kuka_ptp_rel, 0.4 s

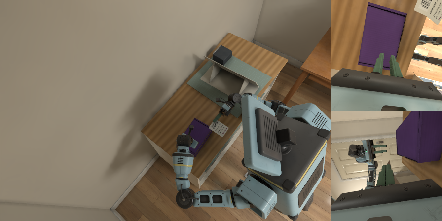R joints 50 26 -29 104 104 -59 24, 474 -24 168, 5 99 -11, 14 -12 -98, 0. L joints 97 47 -69 104 91 -84 -29, 503 176 156, 4 -35 -94, -99 -11 0, 18. Torso joints 438. Base. Camera 172 479 1562, 39 -23 -89, -73 -66 -16

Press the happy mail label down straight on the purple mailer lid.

R: PTP_REL {A1 12.43, A2 -11.79, A3 -3.00, A4 -23.03, A5 0.04, A6 -3.65, A7 -7.45}
L: PTP_REL {A1 0.00, A2 0.07, A3 0.03, A4 0.06, A5 0.04, A6 -0.01, A7 -0.01}
